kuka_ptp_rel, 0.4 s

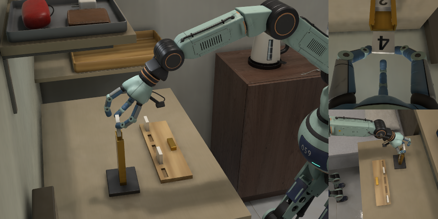R joints 8 38 61 -7 30 -49, 770 -123 1078, 65 -16 -74, 57 75 33, 42, tips 0 -35 147, 29 18 147, -16 9 143. Torso joints 262. Camera 1110 960 1729, -37 -79 -49, -90 43 -1

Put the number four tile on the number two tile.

PTP_REL {A1 -0.15, A2 -0.43, A3 2.66, A4 -1.70, A5 -2.86, A6 0.02}
GRIP(26.5)
